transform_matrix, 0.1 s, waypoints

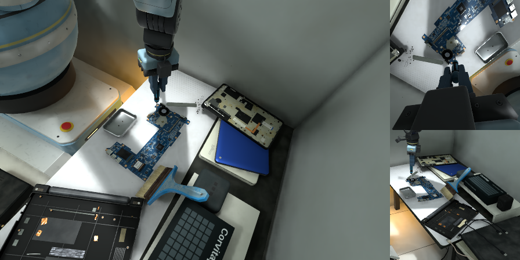R 575 47 145, 0 -1 -100, -58 -81 0, 17. Camera 796 -333 595, -11 56 -82, 89 43 17
matrix: 0.815 -0.580 0.002 0.575 -0.580 -0.815 -0.005 0.047 0.005 0.003 -1.000 0.145; gripper: 0.017

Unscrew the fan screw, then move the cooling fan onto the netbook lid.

matrix: 0.141 -0.990 -0.004 0.570 -0.990 -0.141 0.000 0.044 -0.001 0.004 -1.000 0.145; gripper: 0.000
